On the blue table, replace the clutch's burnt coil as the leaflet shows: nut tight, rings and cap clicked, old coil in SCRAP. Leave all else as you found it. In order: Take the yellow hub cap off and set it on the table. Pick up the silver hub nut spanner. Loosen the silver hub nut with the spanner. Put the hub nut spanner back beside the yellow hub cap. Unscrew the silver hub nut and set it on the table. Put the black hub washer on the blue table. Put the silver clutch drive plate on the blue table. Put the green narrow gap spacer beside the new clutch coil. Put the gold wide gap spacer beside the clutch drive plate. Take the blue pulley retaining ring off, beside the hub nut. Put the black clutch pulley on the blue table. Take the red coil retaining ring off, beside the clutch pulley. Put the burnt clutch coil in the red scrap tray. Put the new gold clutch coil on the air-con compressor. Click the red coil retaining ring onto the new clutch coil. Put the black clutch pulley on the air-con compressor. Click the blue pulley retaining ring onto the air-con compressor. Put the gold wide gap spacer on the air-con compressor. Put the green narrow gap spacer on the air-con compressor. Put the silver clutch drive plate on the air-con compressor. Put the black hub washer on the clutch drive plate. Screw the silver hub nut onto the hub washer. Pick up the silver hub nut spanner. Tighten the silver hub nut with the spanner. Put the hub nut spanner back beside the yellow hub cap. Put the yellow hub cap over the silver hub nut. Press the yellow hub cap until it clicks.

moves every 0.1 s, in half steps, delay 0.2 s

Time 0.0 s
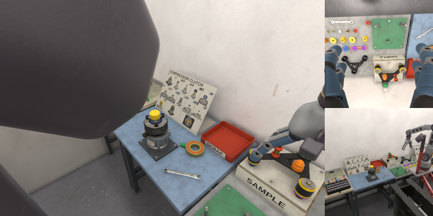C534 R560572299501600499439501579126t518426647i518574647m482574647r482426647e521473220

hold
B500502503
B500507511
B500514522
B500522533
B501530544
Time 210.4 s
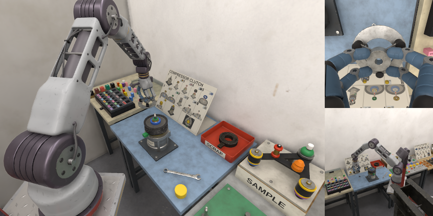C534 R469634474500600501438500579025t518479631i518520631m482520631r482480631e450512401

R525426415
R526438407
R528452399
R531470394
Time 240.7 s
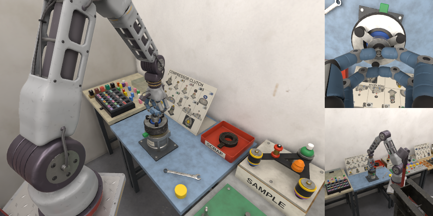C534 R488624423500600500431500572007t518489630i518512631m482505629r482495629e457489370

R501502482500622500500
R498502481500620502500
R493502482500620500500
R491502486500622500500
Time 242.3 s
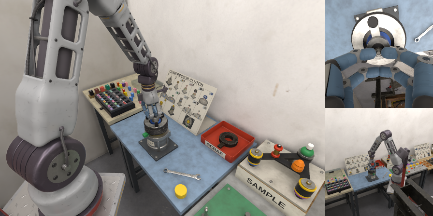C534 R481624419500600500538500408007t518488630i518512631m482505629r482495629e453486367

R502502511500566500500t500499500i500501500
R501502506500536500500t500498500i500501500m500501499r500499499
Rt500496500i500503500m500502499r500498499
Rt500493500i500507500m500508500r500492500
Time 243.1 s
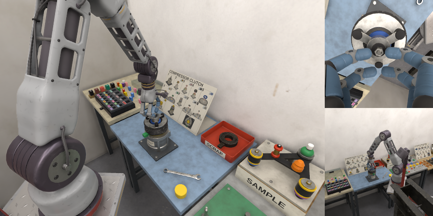C534 R481625422500600500467500406021t518481630i518519631m482513630r482487629e454487369

R499500496500470500500
R500500492500444500500
R501500486500420500500
R501500484500398500500
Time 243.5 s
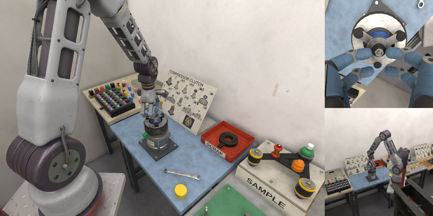C534 R481625422500600500477500403020t518482631i518518631m482518631r482483630e454487369

R503500482500386498500
R509500483500380498500
R513500486500378500500
R514500491500378500500
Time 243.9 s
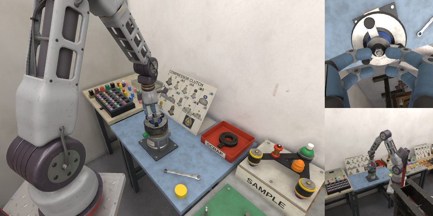C534 R481625418500600500544500410020t518482631i518518631m482518631r482483630e454486367

R516500493500378500500
R519500496500378500500
R518500500500378500500
R517500505500378500500
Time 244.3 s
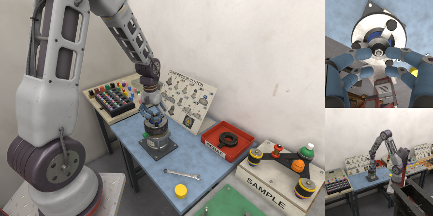C534 R484625416500600500597500477020t518482631i518518631m482518631r482483630e455486366

R517500509500378498500
R516500511500378498500
R512500512500378500500
R507500516500378500500
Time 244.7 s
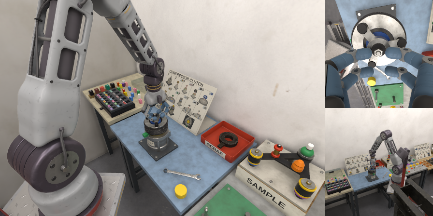C534 R488625417500600500580500560020t518482631i518518631m482518631r482483630e457487366

R504500519500378500500
R500500518500378500500
R496500520500378500500
R491498517500380500500
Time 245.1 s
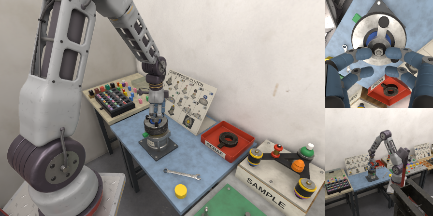C534 R489625420500600500504500600020t518482631i518518631m482518631r482483630e458488368

R489500514500380500500
R486500511502378500500
R484500509502378500500
R483500505500378498500
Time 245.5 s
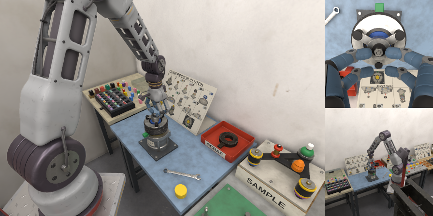C534 R488625423500600500426500567020t518482631i518518631m482518631r482483630e457489370

R484500501500378498500
R482500497500380500500
R483500495500388500500t500503500i500498500m500498500r500501500
R487500493500408500500t500506500i500495500m500495500r500505500
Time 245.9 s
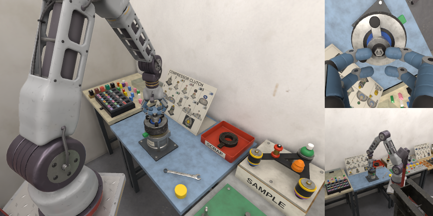C534 R485625425500600500401500486020t518482631i518518631m482518631r482483630e456489371

R493500495500434500500i500495500
R497500495500464500500t500504500i500495500m500495500r500505500
Rt501500500i500499500m500495500r500505500
Rt500498499i500500499m500495500r500505500
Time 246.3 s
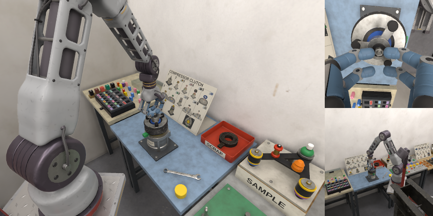C534 R482625424500600500431500427011t518487631i518515631m482514631r482486630e454488370

R500502500t500498499m500495500r500505500
Rm500495500r500505500
Rt500502500i500497499m500498499r500502499
Rt500506497i500492496m500494495r500506495
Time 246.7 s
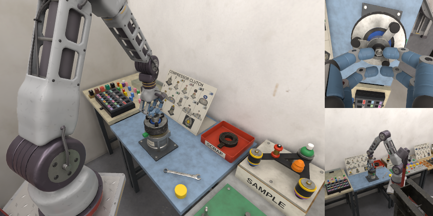C534 R482625423500600500436500423012t518486630i518514631m482508631r482492630e454488370

Rt500509495i500487493m500489492r500511492
R500500502500502500500i500487492m500489492
R502500502500514500500t500509495i500485492m500488492r500512493
R503500505500530500500m500488493
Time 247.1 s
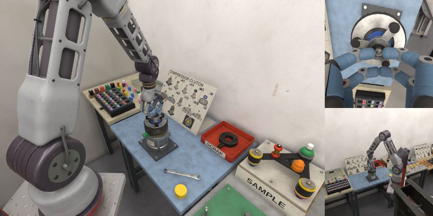C534 R482625423500600500435500424009t518488630i518513630m482506629r482494629e454488370

R507500505500556500500
R511500506500580500500t500509495
R515500507500602500500
R518500503500614500500
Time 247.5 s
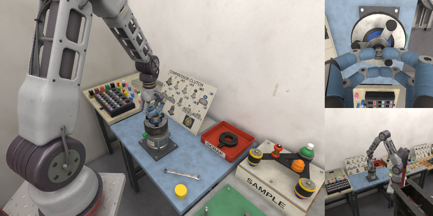C534 R482625424500600500420500440009t518488630i518513630m482506629r482495629e455488370

R518500500500620500500
R519500498500622500500
R518502493500622500500
R516502489500622500500
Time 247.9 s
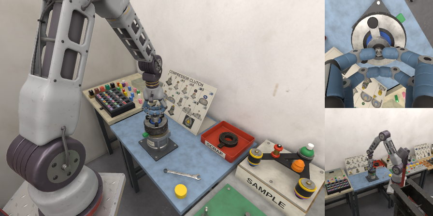C534 R486625425500600500401500514008t518488630i518513630m482506629r482495629e456489370

R513502486500622500500
R509502483500622500500
R503502482500622500500
R501502482500622500500
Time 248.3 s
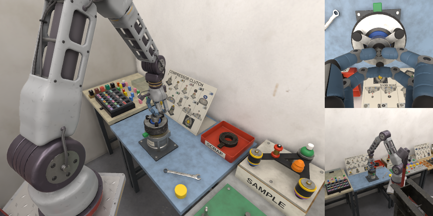C534 R489625423500600500448501585007t518489630i518512630m482506629r482495629e458489370

R498502481500622500500
R493502482500622500500
R489502486500620500500
R486502487500620500500
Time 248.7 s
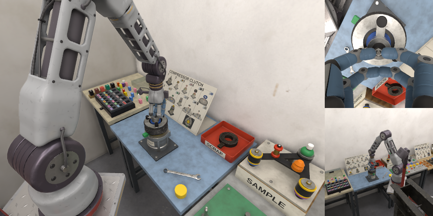C534 R489625419500600500533500594007t518488630i518512630m482506629r482495629e458488367

R483502491500622500500
R483502495500622500500
R482502500500622500500
R481502504500622500500
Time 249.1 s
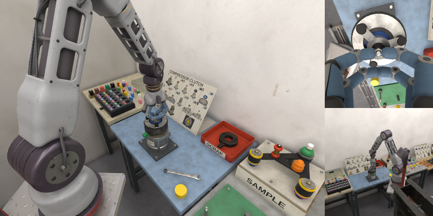C534 R487625416500600500594500535007t518488630i518512630m482506629r482495629e456487366

R482502509500622502500
R486502511500622502500
R489502514500622500500
R491502517500622500500t500507496i500489494m500491495r500509495
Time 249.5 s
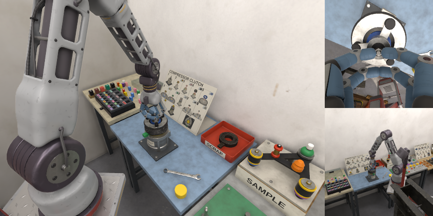C534 R483625416500600500587500450007t518488630i518512630m482506629r482495629e454486366

R494502519500620502500t500502498i500496498m500497498r500503498
R499502518500614502500t500499500i500500501m500500501r500500501
R501502515500592500500i500501500m500501500r500499500
R502502511500566500500t500499500
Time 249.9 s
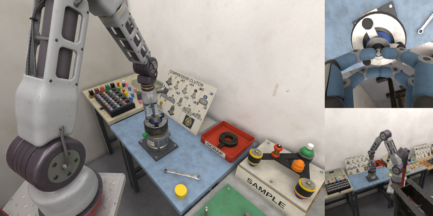C534 R481625420500600500517500402007t518488630i518512630m482506629r482495629e454487367

R501502506500534500500t500498500i500502500m500501499r500499499
R500502502500512500500t500496500i500503500m500502499r500498499
Rt500492501i500508500m500508500r500492500
Rt500496501m500509501r500491501
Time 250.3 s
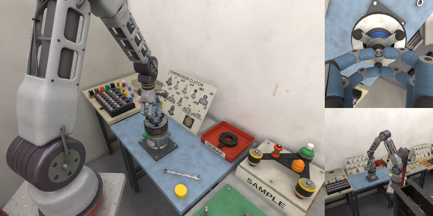C534 R481625422500600500468500405010t518487630i518513630m482508630r482493629e454487369

Ri500503500r500492501
R500500500500498500500t500501500i500499501m500504501
R500500498500486500500r500498501
R499500496500470500500i500498500
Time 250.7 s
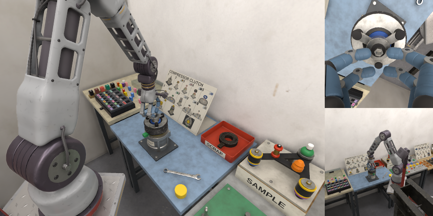C534 R481625422500600500467500406023t518481631i518520630m482516630r482485630e454487369

R500500492500444500500
R500500488500420500500
R503500484500398500500
R505500483500386500500
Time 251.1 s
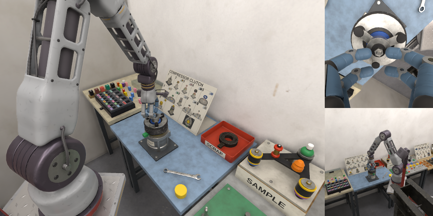C534 R481625421500600500489500401020t518482631i518518631m482517631r482482631e454487369

R509500485500380500500
R511500486500380500500
R512500488500380498500
R516500491500380498500
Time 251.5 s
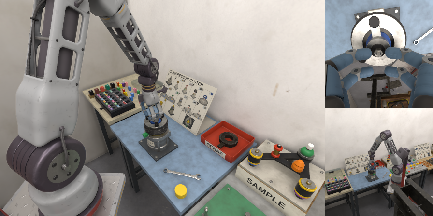C534 R482625418500600500562500422020t518482631i518518630m482517631r482482631e454486367

R519500498500378500500
R518500500500378500500
R518500503500380500500
R517500507500380500500
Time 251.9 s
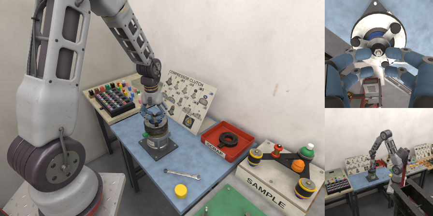C534 R485625416500600500600500497020t518482631i518518630m482517631r482482631e456486366

R516500513500378500500
R511500514500378498500
R507500516500380498500
R505500517500380500500
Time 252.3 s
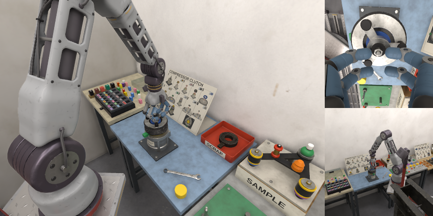C534 R488625417500600500566500575020t518482631i518518630m482517631r482482631e458487367

R500500518500380500500
R496500520500378500500
R493498517500378500500
R491500515500380500500
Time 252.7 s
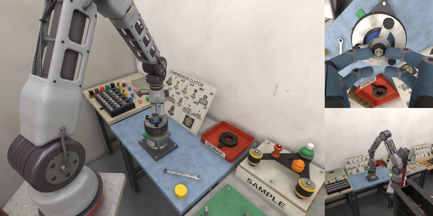C534 R489625421500600500485500599020t518482631i518518630m482517631r482482631e458489369

R486500511500380500500
R484500509500380500500
R483500505502382500500
R483500503502388500500t500502500i500498500m500498500r500502500
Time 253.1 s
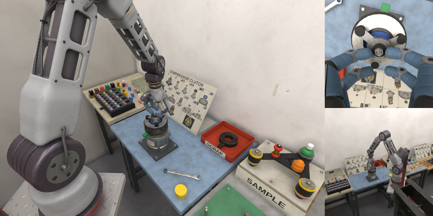C534 R487625424500600500415500552020t518482631i518518630m482517631r482482631e457489371

R486500499500408498500t500505500i500495500m500495500r500505500
R490500498500434498500r500505500
R494500499500464500500t500504500i500495500m500495500r500505500
Rt500503500i500495500m500495500r500505500
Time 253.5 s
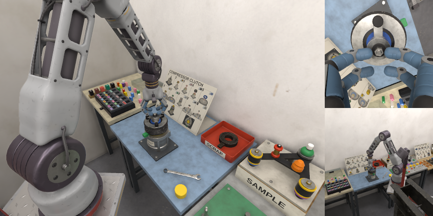C534 R484625425500600500403500477016t518484631i518516630m482515631r482484631e456489371

Rt500503500i500499500m500495500r500505500
Rt500498500i500501500m500495500r500505500
Rm500495500r500505500
Rt500502499i500495498m500498498r500502498
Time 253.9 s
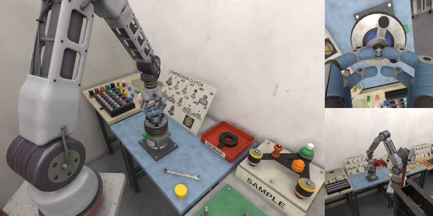C534 R483625425500600500408500462009t518488631i518513631m482509631r482490631e455489371

R502500500500502500500t500507497i500490495m500493495r500507495
R502500500500514500500t500510494i500485491m500489491r500511491
R506500501500530500500t500509495i500485491m500488492r500512492
R510500502500556500500t500509495i500484491
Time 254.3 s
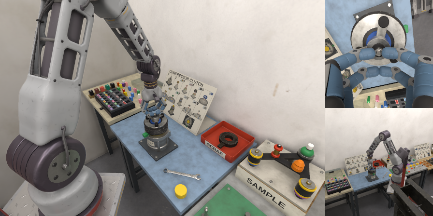C534 R483625425500600500407500462008t518488630i518512631m482506630r482494630e455489371

R514500501500580500500m500488493r500512493
R517500497500602500500
R517502495500614500500
R516502491500618502500
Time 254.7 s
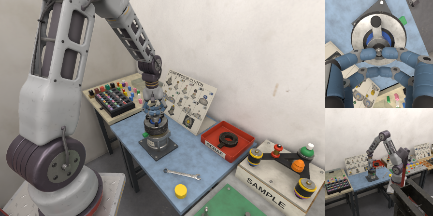C534 R485625425500600500400500499007t518489630i518513631m482506629r482494629e456489371

R514502489500620502500
R511502486500622500500
R507500483500620500500
R503502482500620500500
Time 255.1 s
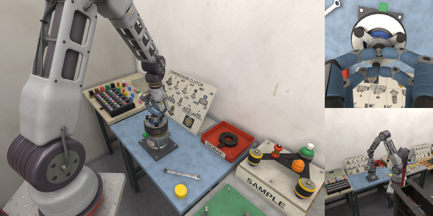C534 R488625423500600500433500574007t518489630i518512631m482506629r482494629e458489370

R500502482500620500500
R495502483500620500500
R493502482500622500500
R489502486500622502500
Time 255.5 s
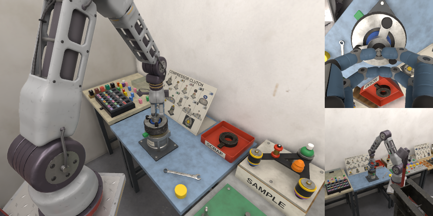C534 R489625420500600500513500599007t518489630i518512631m482506629r482494629e458488368

R486502489500620502500
R483502493500620500500
R482502497498620500500
R482502500498622500500
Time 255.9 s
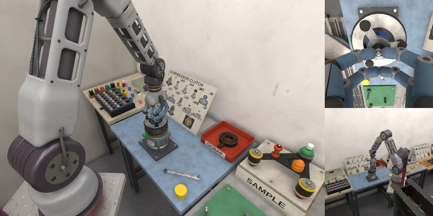C534 R487625416500600500585500553007t518489630i518512631m482506629r482494629e457487366

R481502504500622502500
R482502509500620500500
R486502511500620500500
R489502514500622500500
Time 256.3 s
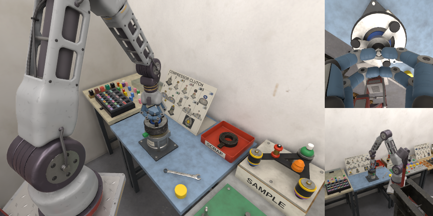C534 R484625416500600500595500469007t518489630i518512631m482506629r482494629e455486366

R491502517500622502500
R494502519500618502500
R499502518500612502500t501507496i500488493m500491494r500509494
R501502515500592500500t500502499i500496498m500497498r500503498
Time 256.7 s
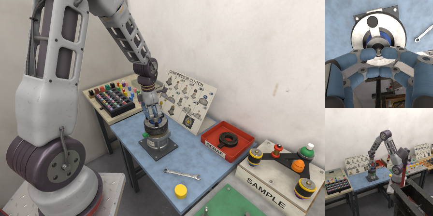C534 R481625419500600500538500407007t518488630i518512631m482506629r482494629e454486367

R504502511500566500500t500499500i500500501m500500501r500500501
R503502507500534500500i500501500m500501500r500499500
R502502502500512500500t500499500
Rt500499500i500501499m500501499r500499499
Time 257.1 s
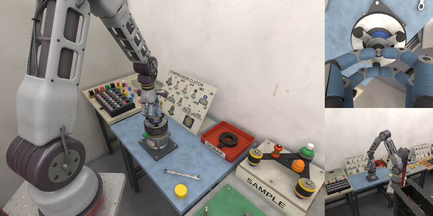C534 R481625422500600500473500404008t518488630i518513631m482506630r482494630e454487369

Rt500496500i500503500m500503500r500497500
Rt500492500i500507500m500509500r500491500
Rt500494500i500507500m500509501r500491501
Rt500499500i500503500m500507501
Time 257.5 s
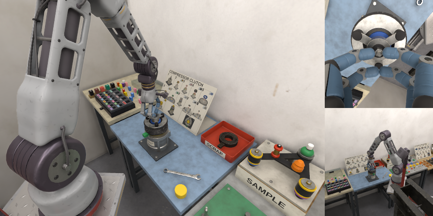C534 R481625422501600500467500405012t518486630i518514631m482508630r482492630e454488369

Rt500502500i500499500m500503501
R500494500t500501500i500499500m500503500r500497500
R500488500m500502500r500498500
R500482500t500496500i500503500m500505500r500495500
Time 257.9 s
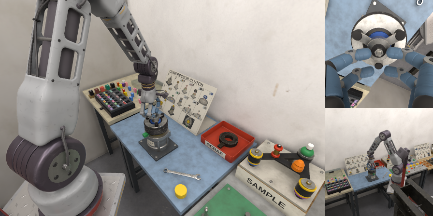C534 R481625422500600500467500405021t518482631i518519631m482517630r482483630e454488369

R500478498500498500500t500495500i500505500m500505500r500495500
R504474491500480500500
R508476481500460500500
R514482468500444500500m500501500r500499500
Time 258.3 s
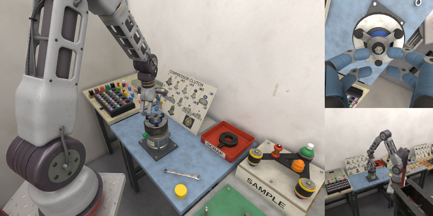C534 R481622422501600500468500405026t518479631i518521631m482521631r482479630e453486367

R519490455500434500500
R525496444500426500500
R529500436500420500500
R532504431500414500500
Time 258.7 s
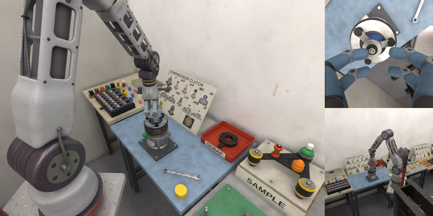C534 R484618415500600500504500400031t518477630i518524631m482523631r482477631e452483361

R532508429498408498500
R532518431498404498500
R529530434500402500500
R526544440500400500500
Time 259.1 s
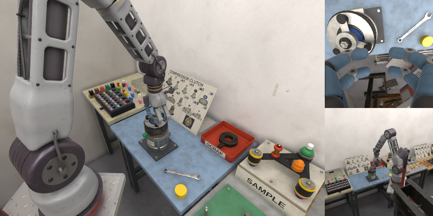C534 R490619401500600500561500421031t518477630i518524631m482523631r482477631e454481354

R521554447500398498500
R516564458498400498500
R514570468498400498500
R509574473500402500500
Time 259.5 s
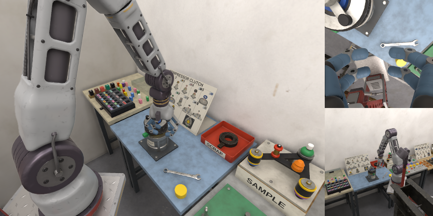C534 R496627389500600500598500481031t518477630i518524631m482523631r482477631e461483353

R509572475500406500500
R509574477500412498500
R506574479500416498500
R506570481498422500500
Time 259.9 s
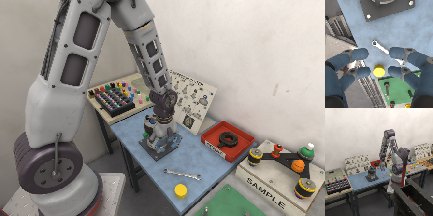C534 R498642382500600500587500549031t518477630i518524631m482523631r482477631e473490360

R507562485498428500500
R504552491500438500500
R503540494500448500500
R501530496500470500500
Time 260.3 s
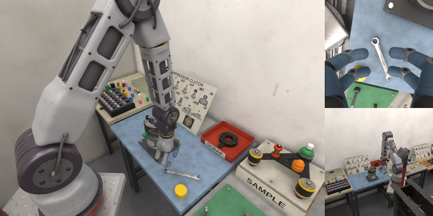C534 R499657378500600499547501588031t518477630i518524631m482523631r482477631e485501366

R500520498
R500510500502498498500
hold
R500500500500500500500
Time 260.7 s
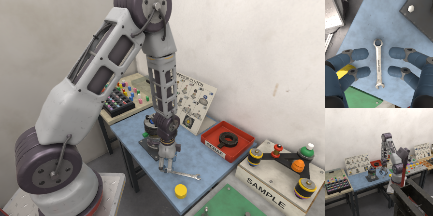C534 R499664377500600500525500597031t518477630i518524631m482523631r482477631e490507369

hold
hold
R500512498500502500500
R501524496
